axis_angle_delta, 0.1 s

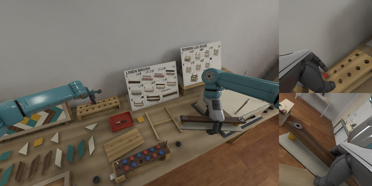R 431 -299 970, 0 -1 -100, -100 -1 0, 50, tips 16 14 124, 21 79 126, 5 80 125. L 614 323 907, 9 -9 -99, -89 -45 -4, 20, tips 15 -22 124, 15 -72 125, 7 -43 74. Base. Camera 134 4 1423, 74 4 -67, 5 -100 0

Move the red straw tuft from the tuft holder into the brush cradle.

right position: 0.0 0.0 0.1; gripper: 3.6; thumb: 0.2 2.4 -0.4; index: -0.1 -1.4 -0.2; middle: -0.1 -0.7 -0.1
left position: 2.3 3.6 1.1; rotation: 0.91 0.42 0.00 5.4; gripper: 2.0; thumb: 0.0 0.0 0.0; index: 0.0 0.1 0.0; middle: 0.0 0.0 0.0
base: 0.0 0.0 0.0
